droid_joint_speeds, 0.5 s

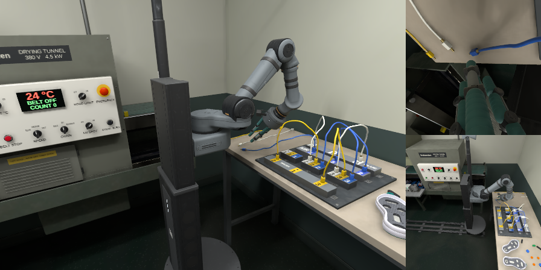R joints 55 -54 36 129 37 58 -84, 364 43 946, -26 61 -75, 24 -70 -67, 30. Torso joints 793. Base. Camera -355 -874 1385, 39 86 -34, 90 -43 -5

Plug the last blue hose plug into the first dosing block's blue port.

[0.08, -0.09, 0.21, 0.07, 0.39, -0.14, -0.34, 0.76, 0.000, 0.000, 0.000, 0.000]
